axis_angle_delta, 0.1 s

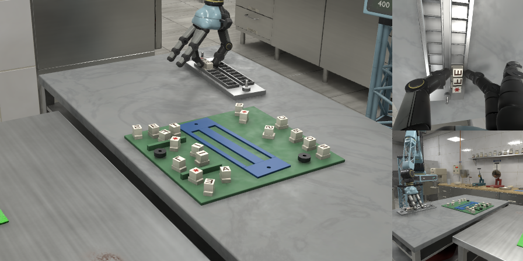R 414 -502 50, 11 1 -99, 92 -37 10, 29, tips 0 -27 176, 30 113 167, 0 25 178, -30 115 165. Camera 1883 733 702, -68 -60 -42, -66 75 2

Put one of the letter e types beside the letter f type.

position: 0.0 0.0 0.4; gripper: 3.0; thumb: 0.0 -0.1 0.0; index: 0.0 0.6 -0.4; middle: 0.0 -0.1 0.0; ring: 0.0 0.0 0.0
